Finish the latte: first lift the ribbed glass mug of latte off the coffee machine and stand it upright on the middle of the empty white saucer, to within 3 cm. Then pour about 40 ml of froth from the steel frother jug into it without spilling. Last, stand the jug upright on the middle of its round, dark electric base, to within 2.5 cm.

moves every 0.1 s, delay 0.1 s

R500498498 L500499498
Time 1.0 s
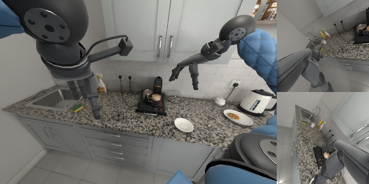C530 R556545347500600500443500582096t517487622i529606624m506607625r482607621e627542300 L470543305499600500557500418096t517513622i529394624m506393625r482393621e418495241

R498499501500501500500t500503501i500499501m500499500r500499500
R496501505501503500500t500508502i500496501m500498500
R494505511501507501500t500504501i500498501r500499500
R491508518502511502500t500498499i500501500
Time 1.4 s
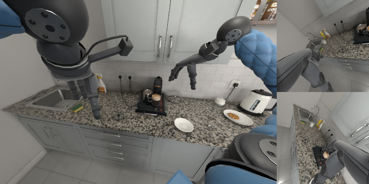C530 R555546349500600501446499584095t517492623i529603624m506606625r482606621e626542301 L470543305499600500557500418096t517513622i529394624m506393625r482393621e418495241

R489512527503515502500
R488516534505518503500
R488518537506520504500
R489519538507521505500
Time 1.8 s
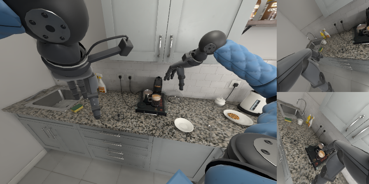C530 R550552363496600506469493595096t517489622i529605624m506605625r482606621e623542306 L470543305499600500557500418096t517513622i529394624m506393625r482393621e418495241

R491520538509521506500
R493522537510520507500
R494523535511519509500
R495524533512519510500
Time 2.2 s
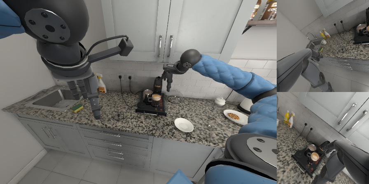C530 R547562381491598520500480598096t517488622i529605624m506605625r482606621e619545313 L471543304499600500557500418096t517513622i529394624m506393625r482393621e418495241

R496525530512517512500
R497526527512516513500
R500527524512516514500
R502528522512515515500
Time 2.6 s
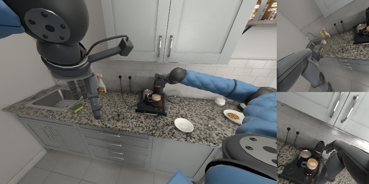C530 R545574395481590540530467589096t517488622i529605624m506605625r482606621e616548316 L471543304499600500557500418096t517513622i529394624m506393625r482393621e418495241

R504528519512514515500
R505529516512514516500
R506529514513514516500
R507529512513514515500
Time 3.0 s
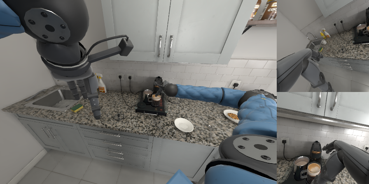C530 R546587405472575560557463573096t517488622i529605624m506605625r482606621e614553318 L471543304499600500557500418096t517513622i529394624m506393625r482393621e418495241

R508529510512513515500
R508529508513513516500e487517509
R507529507513513516500e483522510
R504529507513513516500e479528510
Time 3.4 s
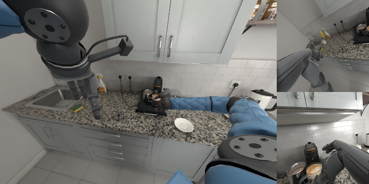C530 R550600411470554578578467553096t517488622i529605624m506605625r482606621e609561322 L471543304499600500557500418096t517513622i529394624m506393625r482393621e418495241

R501527506512510513500e480535505
R499520505509507510500e486541495
R501518503506505509500e488545488
R502517503506505508500e487545484
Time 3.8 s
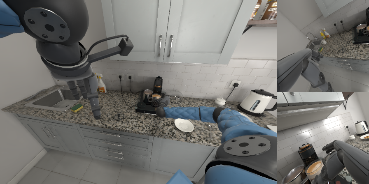C530 R550611414473536589590476537096t517488622i529605624m506605625r482606621e602575323 L471543304500600500557500418096t517513622i529394624m506393625r482393621e418495241

R501518504507505509500e480549481
R499521506507505510500e472555476
R500520505505505509500e470548477
R501515502503504506500e475533482
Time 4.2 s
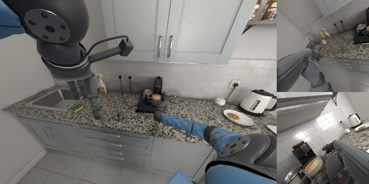C530 R551621417476524594595486528096t517488622i529605624m506605625r482606621e593597314 L471543304499600500557500418096t517513622i529394624m506393625r482393621e418495241

R501507501503502503500e484518490
Re493507497
hold
hold
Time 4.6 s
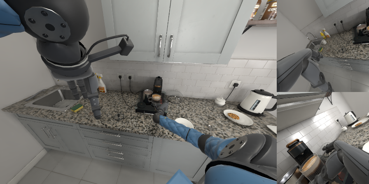C530 R552624418477521595596489525096t517488622i529605624m506605625r482606621e587606309 L471543304500600500557500418096t517513622i529394624m506393625r482393621e418495241

hold
R499498498
hold
R499497497
R499496497
hold
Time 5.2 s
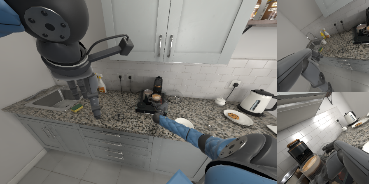C530 R551623418477521595596489525096t517488622i529605624m506605625r482606621e587606309 L471543304499600500557500418096t517513622i529394624m506393625r482393621e418495241

hold
hold
R499498498
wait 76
R500499501
R499500505e491504500
R497501511e483507501
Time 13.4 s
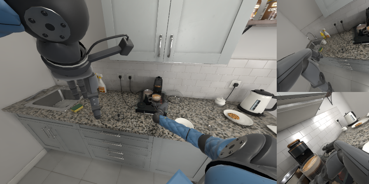C530 R551623418477521595596489525096t517488622i529605624m506605625r482606621e586606309 L471543304499600500557500418096t517513622i529394624m506393625r482393621e418495241

R496502515e477506503
R495502518e474505506
R495503520e473503508
R495503518e474501509
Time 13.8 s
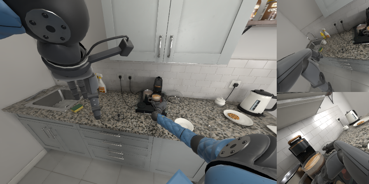C530 R550625425477520595596489525096t517488622i529605624m506605625r482606621e577609310 L471543304499600500557500418096t517513622i529394624m506393625r482393621e418495241

R496502515e478497510
R497501512e483496510
R498500509e486496508
R498500505e489498505
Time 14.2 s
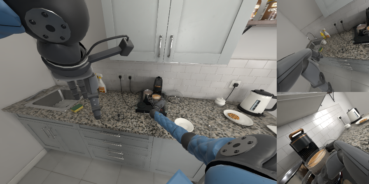C530 R548627433477520595596489525096t517488622i529605624m506605625r482606621e568609314 L471543304499600500557500418096t517513622i529394624m506393625r482393621e418495241

R498499502e491499503
R499499500
hold
hold
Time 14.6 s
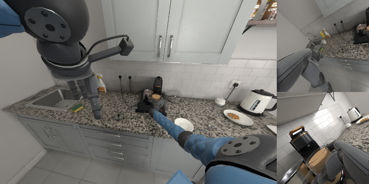C530 R547627435477521595596489525096t517488622i529605624m506605625r482606621e565608315 L471543304499600500557500418096t517513622i529394624m506393625r482393621e418495241

hold
hold
R500497499
R501497499i500499500
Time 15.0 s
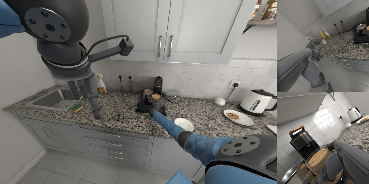C530 R547628435477521595596489525096t517488622i529605624m506605625r482606621e565608315 L471543304499600500557500418096t517513622i529394624m506393625r482393621e418495241

hold
hold
Ri500501500
hold
